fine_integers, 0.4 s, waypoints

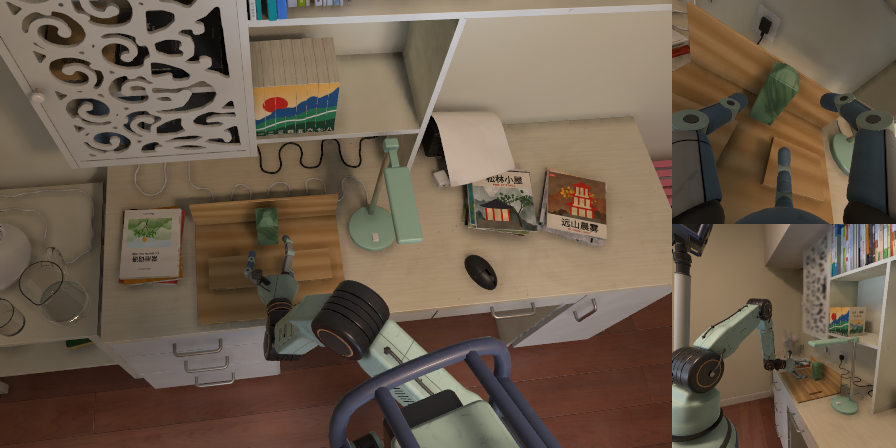R 568 204 119, 93 -25 -28, -26 -97 1, 92, tips 0 -54 147, 46 27 147, -46 27 147. Base. Camera 33 375 1457, 38 -23 -90, -37 -92 8
56764,20406,11932,23675,-3038,17773,9153,0,-5386,14671,4636,2702,14662,-4644,2710,14691,0,0,0

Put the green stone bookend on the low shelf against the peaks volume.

64786,18564,7990,24220,-2766,17537,9201,0,-5420,14679,4650,2719,14662,-4670,2737,14690,1,11,5
